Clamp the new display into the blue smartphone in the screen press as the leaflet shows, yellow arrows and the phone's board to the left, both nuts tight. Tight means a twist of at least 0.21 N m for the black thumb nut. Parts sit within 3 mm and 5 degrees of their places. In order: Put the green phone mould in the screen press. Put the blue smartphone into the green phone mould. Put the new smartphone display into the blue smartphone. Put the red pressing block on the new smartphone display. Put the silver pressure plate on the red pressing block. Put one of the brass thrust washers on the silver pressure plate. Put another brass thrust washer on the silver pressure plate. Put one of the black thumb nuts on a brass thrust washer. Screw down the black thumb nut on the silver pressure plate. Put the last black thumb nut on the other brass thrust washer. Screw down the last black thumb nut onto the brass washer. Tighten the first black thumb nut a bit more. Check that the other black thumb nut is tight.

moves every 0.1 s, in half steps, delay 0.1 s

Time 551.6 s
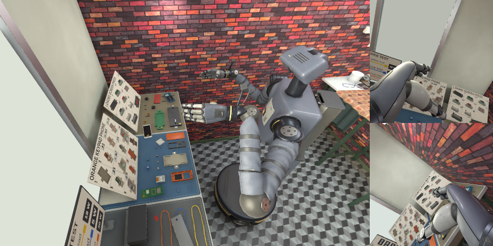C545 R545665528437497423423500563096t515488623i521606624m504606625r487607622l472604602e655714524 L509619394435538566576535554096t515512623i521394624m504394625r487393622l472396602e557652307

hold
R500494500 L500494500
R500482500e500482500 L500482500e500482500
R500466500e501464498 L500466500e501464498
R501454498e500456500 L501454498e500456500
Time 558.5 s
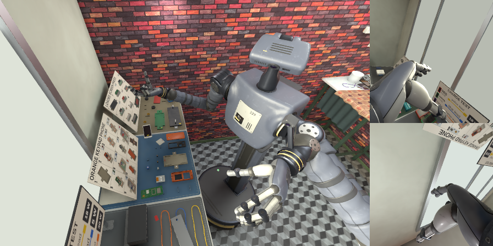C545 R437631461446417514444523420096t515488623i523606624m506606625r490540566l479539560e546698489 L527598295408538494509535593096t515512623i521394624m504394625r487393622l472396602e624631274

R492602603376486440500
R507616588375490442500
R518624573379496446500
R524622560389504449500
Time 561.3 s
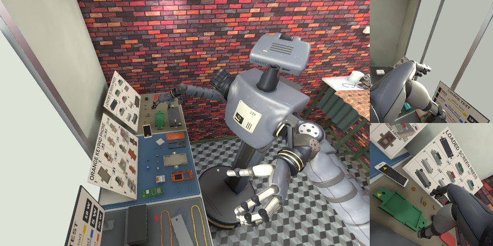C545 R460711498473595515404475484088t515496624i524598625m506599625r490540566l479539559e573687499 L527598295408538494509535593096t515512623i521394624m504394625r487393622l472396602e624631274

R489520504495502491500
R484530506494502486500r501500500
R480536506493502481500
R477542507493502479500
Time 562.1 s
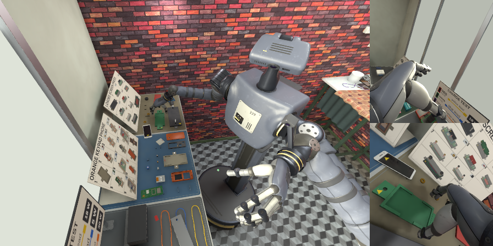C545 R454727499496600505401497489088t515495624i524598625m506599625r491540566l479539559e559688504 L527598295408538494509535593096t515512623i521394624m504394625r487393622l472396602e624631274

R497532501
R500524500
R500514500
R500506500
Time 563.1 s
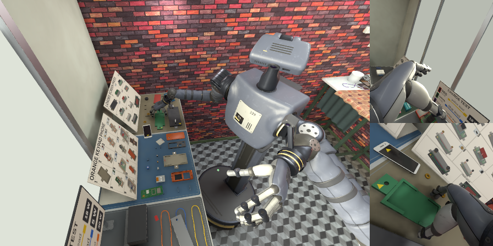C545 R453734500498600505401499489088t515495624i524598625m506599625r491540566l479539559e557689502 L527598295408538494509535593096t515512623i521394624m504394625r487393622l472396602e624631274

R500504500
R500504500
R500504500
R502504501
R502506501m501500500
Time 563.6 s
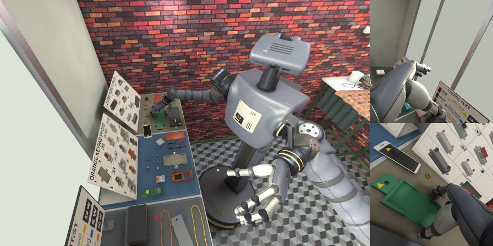C545 R453734499498600505401499489088t515495624i524598625m506599625r491540566l479539559e557689502 L527598295408538494509535593096t515512623i521394624m504394625r487393622l472396602e624631274

R502508501
R500500500
hold
hold
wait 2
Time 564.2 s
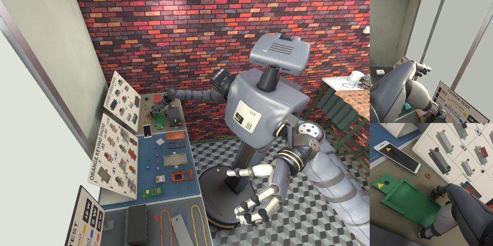C545 R453734499498600505401499489088t515495624i524598625m507599625r491540566l479539559e557689502 L527598295408538494509535593096t515512623i521394624m504394625r487393622l472396602e624631274

hold
Rt500505500i500496500m500496500
Rt500506500i500495500m500495500
Rt500506500i500495500m500495500
Rt500507500i500495500m500495500
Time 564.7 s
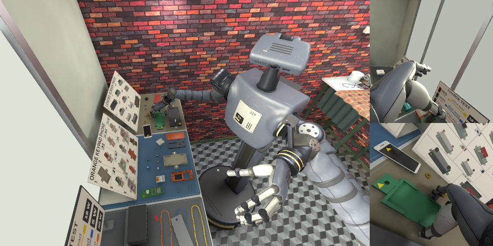C545 R453734499498600505401499489081t515498624i524594625m507595625r491540566l479539559e557689502 L527598295408538494509535593096t515512623i521394624m504394625r487393622l472396602e624631274

Rt500507500i500495500m500495500
R500502500t500507500i500495500m500495500
Rt500507500i500495500m500495500
Rt500503500i500499500m499500500
Rt501513501i499495501m500495500r500500499l500500499
Rt501524499i499489500m500490499r500500497l500500498
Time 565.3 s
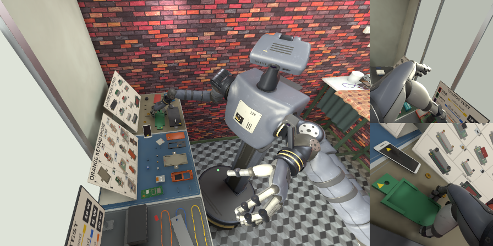C545 R453734499498600505401499489072t515503624i524589625m506589625r491540566l479539559e557689502 L527598295408538494509535593096t515512623i521394624m504394625r487393622l472396602e624631274

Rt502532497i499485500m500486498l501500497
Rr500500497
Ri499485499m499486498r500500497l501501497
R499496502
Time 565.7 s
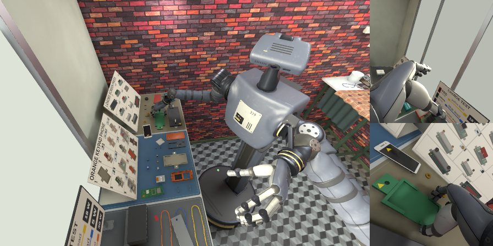C545 R453734499498600505401499489068t515505624i524588626m506588625r491540562l479539556e557689502 L527598295408538494509535593096t515512623i521394624m504394625r487393622l472396602e624631274

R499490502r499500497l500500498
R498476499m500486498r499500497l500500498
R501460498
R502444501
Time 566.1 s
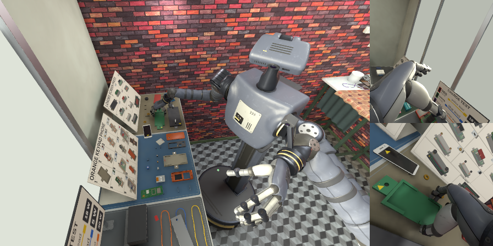C545 R453731499498600505401499489068t515505624i524588625m506588625r490540559l479540553e557689503 L527598295408538494509535593096t515512623i521394624m504394625r487393622l472396602e624631274

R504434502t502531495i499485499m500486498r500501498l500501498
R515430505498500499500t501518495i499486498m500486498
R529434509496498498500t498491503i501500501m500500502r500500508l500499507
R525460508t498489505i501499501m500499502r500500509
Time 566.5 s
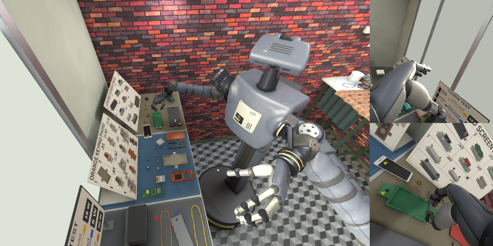C545 R456716500498600505401499489012t517541619i522567624m506568623r490540557l478540552e557685507 L527598295408538494509535593096t515512623i521394624m504394625r487393622l472396602e624631274

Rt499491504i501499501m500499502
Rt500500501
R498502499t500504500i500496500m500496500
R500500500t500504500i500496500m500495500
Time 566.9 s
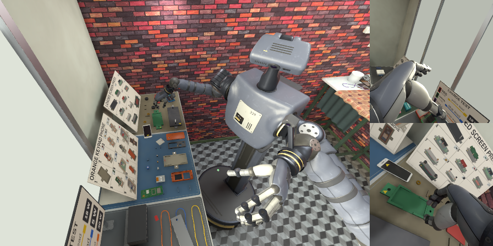C545 R458713501499600504401499488021t515531624i523566625m506567625r490540566l478539559e559683508 L527598295408538494509535593096t515512623i521394624m504394625r487393622l472396602e624631274

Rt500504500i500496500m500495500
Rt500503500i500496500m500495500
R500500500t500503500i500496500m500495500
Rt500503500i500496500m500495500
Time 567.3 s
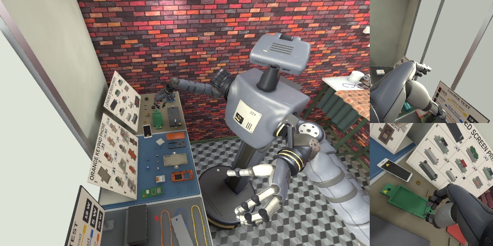C545 R458713501499600504401499488011t515535624i523561625m506561625r490540566l478539559e560683508 L527598295408538494509535593096t515512623i521394624m504394625r487393622l472396602e624631274

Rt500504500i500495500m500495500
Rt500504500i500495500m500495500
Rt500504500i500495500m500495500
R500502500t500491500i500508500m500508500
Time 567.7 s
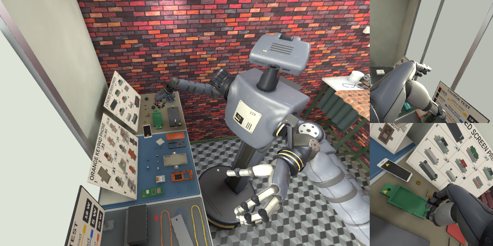C545 R458713501499600504401499488000t515540624i524555625m506554625r490540566l478539559e559683508 L527598295408538494509535593096t515512623i521394624m504394625r487393622l472396602e624631274

R496506500t500482500i500514500m500517500
R492510498500498500500t500475500i500524500m500524500
R492510498t500473500i500522501m500524500
R492512498500498500500t500473500i500528500m500525500
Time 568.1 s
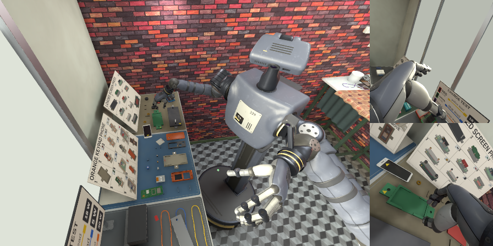C545 R457715501499600504401499487049t515514625i524578626m506579626r490540566l478539559e559683508 L527598295408538494509535593096t515512623i521394624m504394625r487393622l472396602e624631274

R492510498500496500500t500481500m500520500
R491510500i500512499
R491514500502498501500
R489516499502496501500
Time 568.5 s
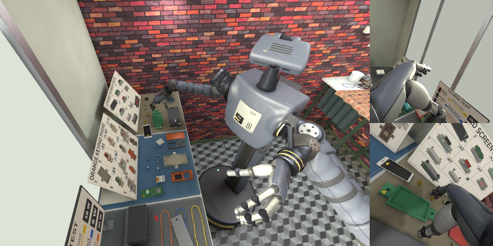C545 R455717501499600504401499486087t515496625i524598626m506598626r490540566l478539559e557684508 L527598295408538494509535593096t515512623i521394624m504394625r487393622l472396602e624631274

R489516499
R487516498500498500500
R487516498500496500500
R489518499500496500500
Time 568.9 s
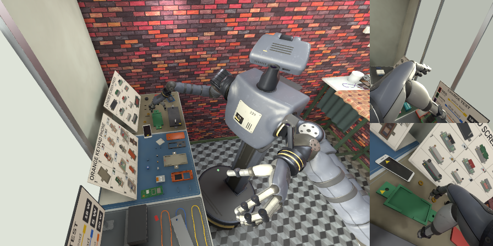C545 R452721500498600505401499483088t515495625i524598626m506599626r490540566l478539559e555684508 L527598295408538494509535593096t515512623i521394624m504394625r487393622l472396602e624631274

R490518497
R492516498500498500500
R492516498
R492518498502498501500
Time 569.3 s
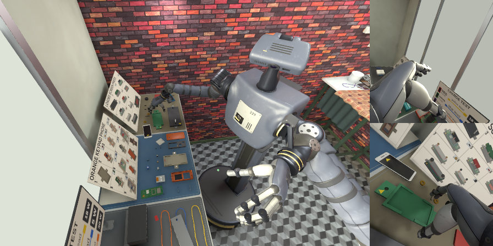C545 R450725500499600504402499481088t515495625i524598626m506599626r490540566l478539559e553685508 L527598295408538494509535593096t515512623i521394624m504394625r487393622l472396602e624631274

R494516499
R496516500500498500500
R496516500
R496514500
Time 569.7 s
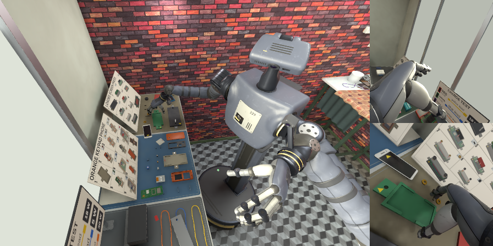C545 R449728500498600505402499480088t515495625i524598626m506599626r490540566l478539559e552685507 L527598295408538494509535593096t515512623i521394624m504394625r487393622l472396602e624631274

R497514501
R500512500
R501512498
R500512500
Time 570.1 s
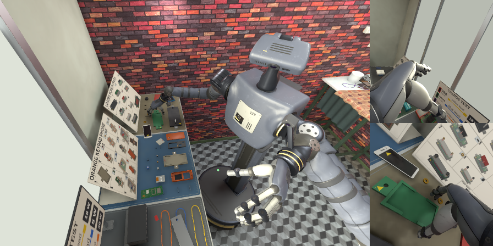C545 R448731500498600505402499479088t515495625i524598626m506599626r490540566l478539559e552686506 L527598295408538494509535593096t515512623i521394624m504394625r487393622l472396602e624631274

R500510500
R500508500
R500506500
R500506500
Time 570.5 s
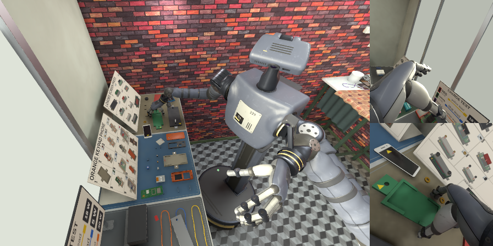C545 R448733500498600505402499480088t515495625i524598626m506599626r490540566l478539559e552687506 L527598295408538494509535593096t515512623i521394624m504394625r487393622l472396602e624631274

hold
R500504500
R500504500
R500504500
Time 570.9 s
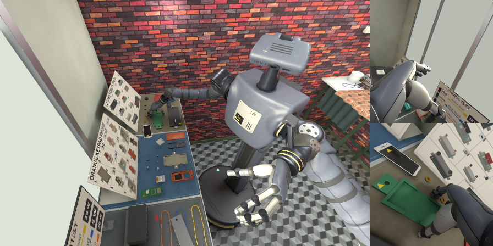C545 R448734500498600505402499480088t515495625i524598626m506599625r490540566l478539559e552687505 L527598295408538494509535593096t515512623i521394624m504394625r487393622l472396602e624631274

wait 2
Rt500504500i500496500m500495500
hold
Ri500496500
Rt500505500i500496500m500495500
Rt500505500i500496500m500495500
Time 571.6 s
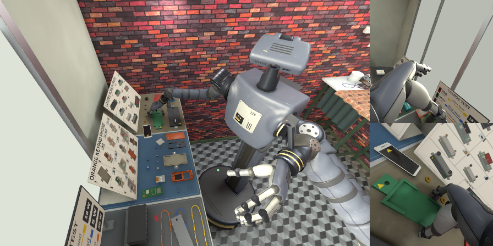C545 R448734500498600505402499480083t515497624i524595626m506595625r490540566l478539559e552687505 L527598295408538494509535593096t515512623i521394624m504394625r487393622l472396602e624631274

Rt500505500i500496500m500495500
Rt500506500i500495500m500495500
Rt500506500i500495500m500495500
Rt500506500i500495500m500495500
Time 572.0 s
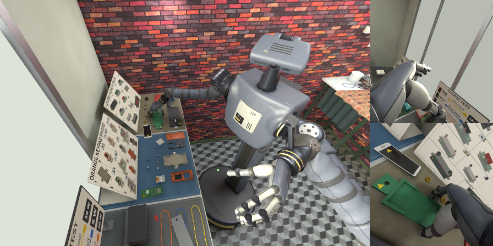C545 R448734500498600505402499480074t515501624i524591625m506589625r490540566l478539559e551687505 L527598295408538494509535593096t515512623i521394624m504394625r487393622l472396602e624631274

R502504501t500502500i500495500m501500500
Ri500494500
hold
Rt500511501m499495500
Rt501522500i499491500m499490499r500500497l501500498
Rt502532498i499486500m499485498
R500504500500498500500t502531497i499486500r500500497l501501497
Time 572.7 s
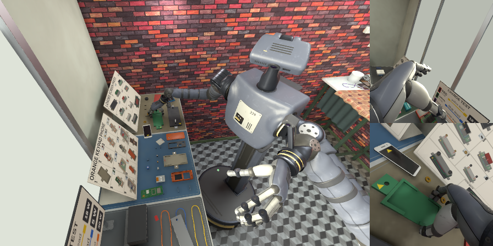C545 R448734500498600505402499480070t515503624i524588625m506588625r490540565l479539559e552687505 L527598295408538494509535593096t515512623i521394624m504394625r487393622l472396602e624631274

Rt502531497i499486500r500500497
Rl501500498
Rr500500497l500500498
hold
Rr500501497l500500498
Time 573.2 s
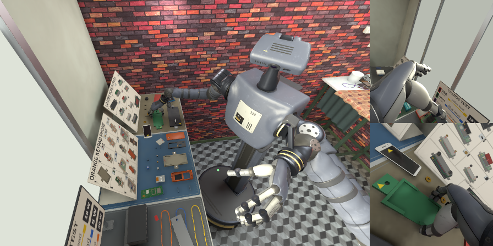C545 R448734500498600505402499479068t515504625i523587625m506587625r490540559l479540554e552687505 L527598295408538494509535593096t515512623i521394624m504394625r487393622l472396602e624631274

hold
Rr500501498l500501498
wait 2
R500502500t501531497r499501499l500501499
R500500500
R500498500
R500496500
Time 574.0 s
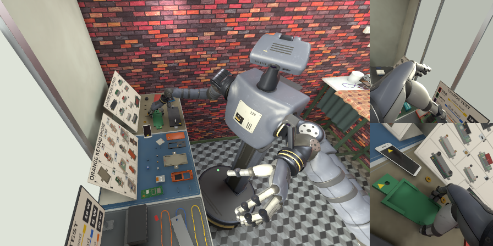C545 R448734500498600505402499479068t515504625i523587625m506587625r490542557l478542551e552687505 L527598295408538494509535593096t515512623i521394624m504394625r487393622l472396602e624631274

R498486499
R498470499
R500454500
R501438503t501530497i499485499r500501499
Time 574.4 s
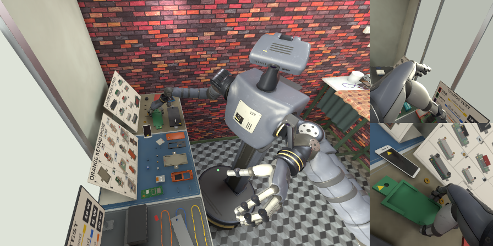C545 R448731500498600505402499479068t515504625i523587626m506587625r490542557l478542551e552686506 L527598295408538494509535593096t515512623i521394624m504394625r487393622l472396602e624631274

R510428503
R529426505498502499500
R552436512496504498500
R575460519496504498500
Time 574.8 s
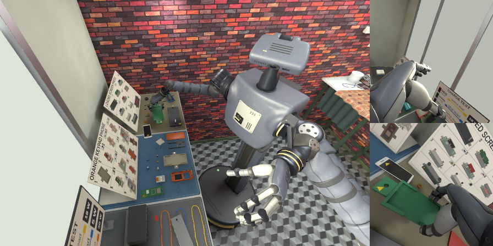C545 R452714501498600504402499480068t514504624i523587625m506587625r490543556l478542551e556681511 L527598295408538494509535593096t515512623i521394624m504394625r487393622l472396602e624631274

R587484522496504498500
R590502521495504497500
R580516519495504497500
R564524515496504498500
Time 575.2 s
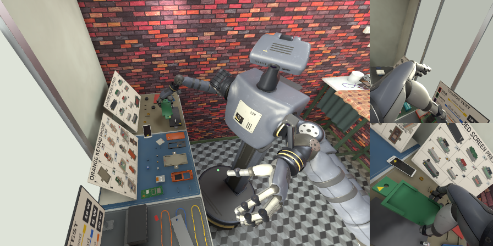C545 R471712505499600501401499483068t514504624i523587625m506587625r490543556l478542551e574680507 L527598295408538494509535593096t515512623i521394624m504394625r487393622l472396602e624631274

R544526510
R526528506
R513524504499500497500
hold
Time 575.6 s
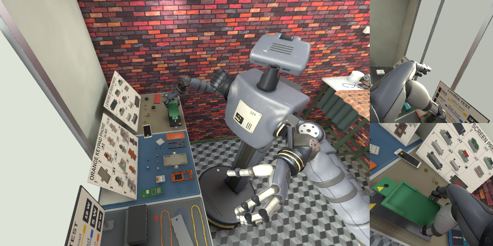C545 R480718507500600500401500484068t514504624i523587625m506587625r490543556l478542551e581680503 L527598295408538494509535593096t515512623i521394624m504394625r487393622l472396602e624631274

R500502500
hold
hold
R500504500496502503500
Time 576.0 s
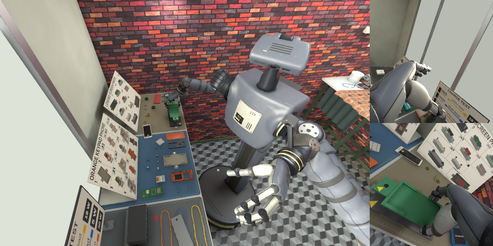C545 R480718508500600500401500484068t514504624i523587625m506587625r490543556l478542551e581680503 L527598295408538494509535593096t515512623i521394624m504394625r487393622l472396602e624631274

R500508500494502504500
R500508500
R500508500
R498506499
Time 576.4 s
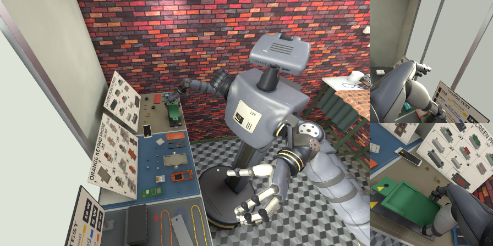C545 R480720507499600497401499485068t514504624i523587625m506587625r490543556l478542551e582681502 L527598295408538494509535593096t515512623i521394624m504394625r487393622l472396602e624631274

hold
R500500500
R503500499500502500500
R503502499
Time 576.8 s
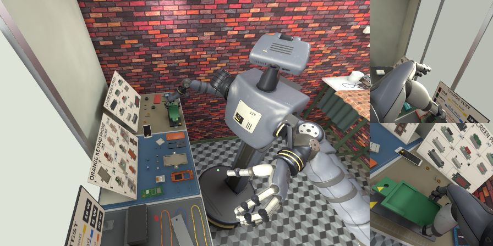C545 R480721507499600497401499486068t514504624i523587625m506587625r490543556l478542551e582681502 L527598295408538494509535593096t515512623i521394624m504394625r487393622l472396602e624631274

hold
R502502501
R501502503498498499500
R499500502
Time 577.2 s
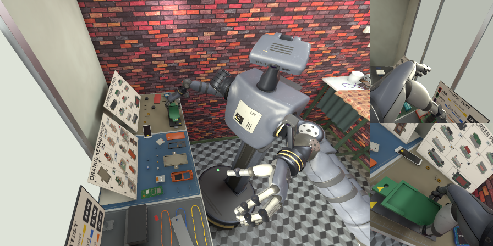C545 R480721507499600497401499486068t514504624i523587625m506587625r490543556l478542551e582681502 L527598295408538494509535593096t515512623i521394624m504394625r487393622l472396602e624631274

R497500501500498500500
hold
R499500497500502500500
R501502498
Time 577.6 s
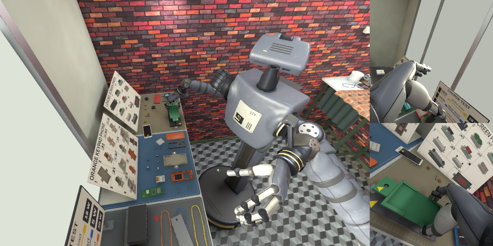C545 R480722508499600497401499485068t514504624i523587625m506587625r490543556l478542551e582681502 L527598295408538494509535593096t515512623i521394624m504394625r487393622l472396602e624631274

hold
hold
hold
R500502500
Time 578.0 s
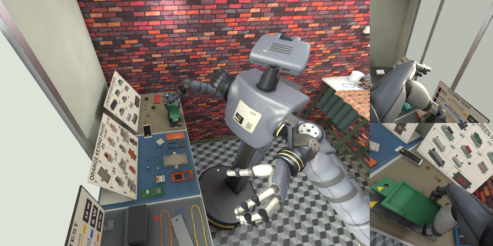C545 R480722507499600497401499486068t514504624i523587625m506587625r490543556l478542551e582681502 L527598295408538494509535593096t515512623i521394624m504394625r487393622l472396602e624631274

R500504500
R500506500497500501500
R500508500
R500508500500500500500
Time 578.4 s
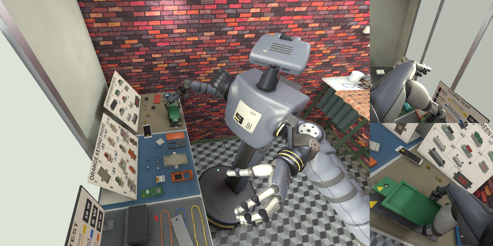C545 R480723507499600496401498486068t514504624i523587625m506587625r490543556l478542551e582682501 L527598295408538494509535593096t515512623i521394624m504394625r487393622l472396602e624631274

R500508500t503530497
R500508500
R500508500
R500506500
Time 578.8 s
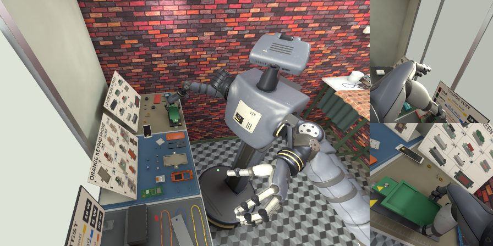C545 R480725507499600496401498486068t515504624i523587625m506587625r490543556l478542551e582682501 L527598295408538494509535593096t515512623i521394624m504394625r487393622l472396602e624631274

hold
hold
R501502498
hold
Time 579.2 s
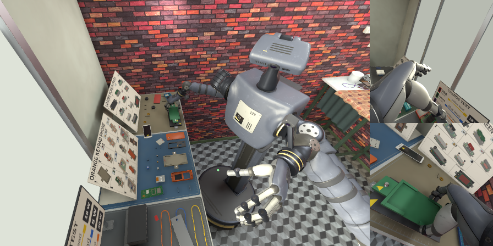C545 R480726507499600496401498486068t515504625i523587625m506587625r490543556l478542551e582682500 L527598295408538494509535593096t515512623i521394624m504394625r487393622l472396602e624631274

R502502501
hold
hold
R499502502
R498502499
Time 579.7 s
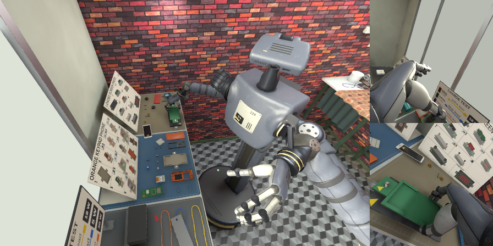C545 R480726507499600496401498486068t515504625i523587625m506587625r490543556l478542551e582682500 L527598295408538494509535593096t515512623i521394624m504394625r487393622l472396602e624631274

R498502499
R500502500
R500504500
R500506500
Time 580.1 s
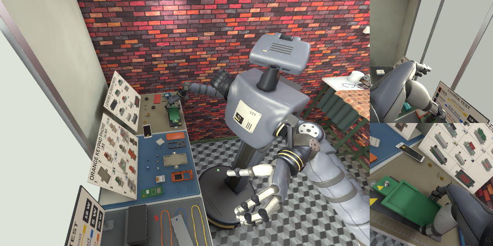C545 R480727507499600496401498486068t515504625i523587625m506587625r490543556l478542551e582683500 L527598295408538494509535593096t515512623i521394624m504394625r487393622l472396602e624631274

R500508500
R500510500
R500510500
R501508498
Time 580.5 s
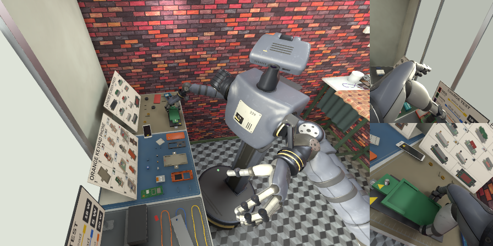C545 R480729508499600496401498486068t515504624i523587625m506587625r490543556l478542551e582683500 L527598295408538494509535593096t515512623i521394624m504394625r487393622l472396602e624631274

R501510498
R500514500
R497496501
hold
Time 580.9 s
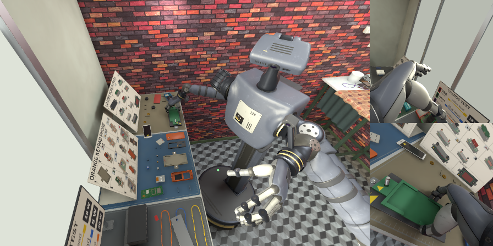C545 R480731507499600496401499486068t515504625i523587625m506587625r490543556l478542551e582684499 L527598295408538494509535593096t515512623i521394624m504394625r487393622l472396602e624631274

hold
hold
R500498500
Rt501530496i499486499
hold
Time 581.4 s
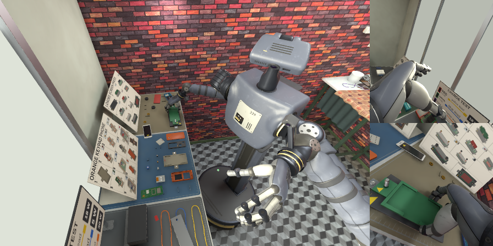C545 R480729507499600496401498486068t515504625i523587625m506587625r490543556l478542551e582683500 L527598295408538494509535593096t515512623i521394624m504394625r487393622l472396602e624631274

R501500498
hold
R501502498
R503502499
